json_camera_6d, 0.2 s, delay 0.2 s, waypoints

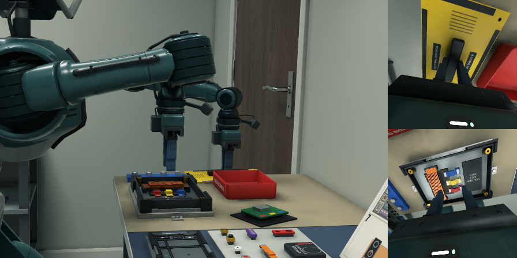R -58 82 1363, -3 99 13, 19 14 -97, 44. L 94 119 1662, -3 99 15, 19 15 -97, 23. Base. Camera 371, 3 -99 -14
{"right": {"position": [-0.058, 0.082, 1.363], "rotation": [0.982, 0.006, 0.189, 0.186, 0.138, -0.973], "gripper": 0.044}, "left": {"position": [0.094, 0.119, 1.662], "rotation": [0.981, 0.000, 0.196, 0.194, 0.151, -0.969], "gripper": 0.023}, "base": [0.000, 0.000, 0.000]}

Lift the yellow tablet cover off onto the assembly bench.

{"right": {"position": [-0.058, 0.082, 1.363], "rotation": [0.984, 0.007, 0.179, 0.177, 0.143, -0.974], "gripper": 0.044}, "left": {"position": [0.095, 0.121, 1.661], "rotation": [0.981, -0.001, 0.195, 0.192, 0.151, -0.970], "gripper": 0.009}, "base": [0.000, 0.000, 0.000]}
